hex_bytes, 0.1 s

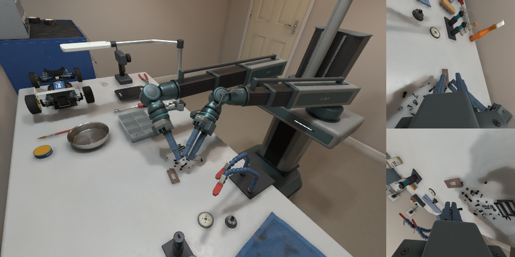R -11 471 451, 49 66 -57, 20 55 81, 4. L 23 452 445, -42 59 -70, -61 -75 -26, 24. Camera 1277, 5 61 79, 100 -9 0

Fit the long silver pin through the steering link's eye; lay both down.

800800800800800800FFF7FF7FF7F77EE7FC7F2B1E
